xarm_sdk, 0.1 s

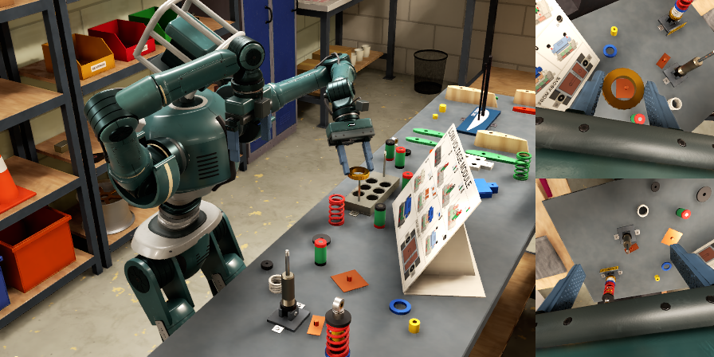R 322 -143 437, 0 0 -100, 0 100 0, 110. L 456 124 293, 51 -49 -71, -70 -72 0, 52. Base. Camera 1084 -1223 1067, -49 73 -48, 84 54 -3
right.set_servo_cartesian([321.8, -143.3, 437.4, 180.0, 0.0, 180.0])
right.set_gripper_position(850)
left.set_servo_cartesian([456.0, 124.4, 292.9, -179.8, -44.9, -44.4])
left.set_gripper_position(400)
base.move(0.0, 0.0, 0.0)

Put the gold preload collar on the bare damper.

right.set_servo_cartesian([321.8, -143.2, 437.4, 179.9, 0.0, 180.0])
left.set_servo_cartesian([448.9, 78.2, 288.5, -180.5, -44.9, -52.9])
left.set_gripper_position(355)
base.move(-0.1, 0.1, 0.0)
